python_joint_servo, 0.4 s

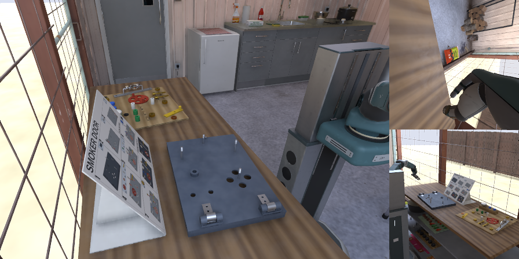R joints 48 60 51 30 -70, 571 -601 108, -18 -64 -75, 96 6 -28, 12, tips 15 28 125, 15 66 126, 7 44 74. Torso joints 630. Base. Camera 523 -794 581, -80 28 -53, 32 95 1
arm.servo_j([0.833, 1.042, 0.881, 0.520, -1.218])
arm.gripper.move(0.012)
arm.move_thumb(0.015, 0.028, 0.125)
arm.move_index(0.015, 0.066, 0.126)
arm.move_middle(0.007, 0.044, 0.074)
torso.move(0.630)
base.move(0.000, 0.000, 0.000)

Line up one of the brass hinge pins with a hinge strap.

arm.servo_j([0.833, 1.042, 0.882, 0.520, -1.217])
arm.gripper.move(0.013)
arm.move_thumb(0.015, 0.028, 0.124)
arm.move_middle(0.006, 0.044, 0.074)
base.move(-0.029, 0.000, 0.000)
